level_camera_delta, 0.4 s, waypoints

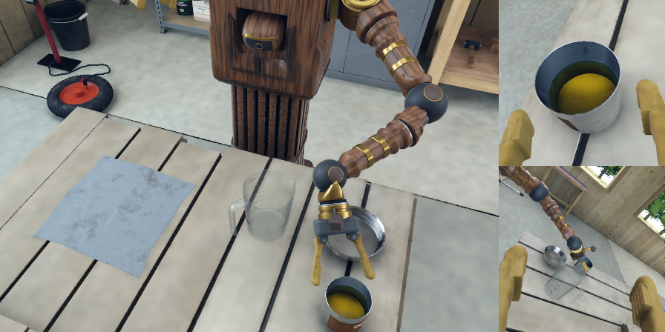R -210 441 926, 83 16 -53, -44 -39 -81, 100. L 192 793 431, 10 59 -80, -99 0 -13, 100. Camera 1624, 0 73 68, 100 0 0

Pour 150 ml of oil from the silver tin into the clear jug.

R500500500500500500500 L504534473500500500500
